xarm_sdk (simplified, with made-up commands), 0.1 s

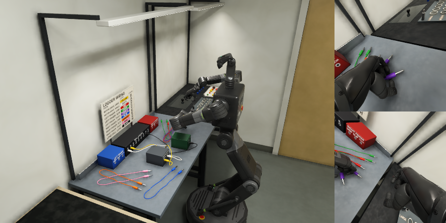R 400 -388 999, 0 0 -100, 100 8 0, 16, tips 17 25 106, 17 69 107, 6 44 74, -10 40 66, -22 39 60. L 397 -214 820, -18 -25 -95, -82 57 0, 16, tips 17 -25 106, 17 -69 108, 6 -43 74, -10 -41 66, -21 -40 59. Base. Camera -294 1739 1947, 36 -83 -43, -92 -39 -1
right.set_servo_cartesian([399.9, -387.7, 999.4, 179.9, 0.0, 94.8])
right.set_gripper_position(144)
right.move_thumb(16.9, 25.0, 106.4)
right.move_index(17.0, 68.8, 107.5)
right.move_middle(6.2, 43.7, 74.3)
right.move_ring(-10.1, 40.4, 66.0)
right.move_little(-21.6, 39.1, 59.5)
left.set_servo_cartesian([396.9, -214.1, 819.6, 179.8, -17.8, -124.6])
left.set_gripper_position(138)
left.move_thumb(16.8, -25.5, 106.4)
left.move_index(17.2, -68.7, 107.7)
left.move_middle(6.2, -43.4, 73.9)
left.move_ring(-10.2, -40.8, 66.1)
left.move_little(-21.3, -39.6, 59.0)
base.move(0.0, 0.0, 0.0)

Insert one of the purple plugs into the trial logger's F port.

right.set_servo_cartesian([400.0, -387.6, 999.4, 179.9, 0.0, 94.8])
right.set_gripper_position(147)
right.move_thumb(16.8, 24.5, 106.3)
right.move_index(16.8, 68.7, 107.2)
right.move_middle(5.9, 43.8, 74.9)
right.move_ring(-10.2, 40.4, 66.3)
right.move_little(-21.2, 39.1, 59.8)
left.set_servo_cartesian([396.5, -213.7, 815.2, 179.9, -17.8, -124.7])
left.set_gripper_position(121)
left.move_thumb(16.8, -27.7, 105.9)
left.move_index(17.2, -66.8, 107.2)
left.move_middle(6.2, -43.2, 73.8)
left.move_ring(-10.2, -39.8, 66.1)
left.move_little(-20.9, -39.6, 59.1)
base.move(-0.2, 0.1, 0.0)
